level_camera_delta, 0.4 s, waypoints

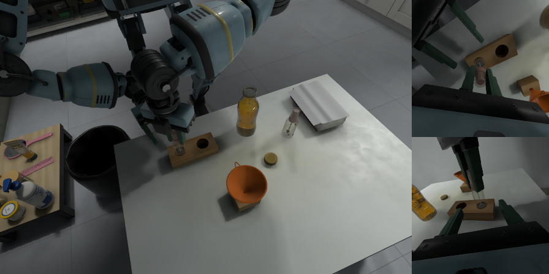R -146 502 366, 56 21 -80, -82 0 -57, 80. L -114 465 324, 0 100 1, 94 0 -35, 23. Base. Camera 565, -6 82 57, 100 8 0

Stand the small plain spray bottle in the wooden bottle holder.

R500500499501499501500 L500510500500500500490 B499500500
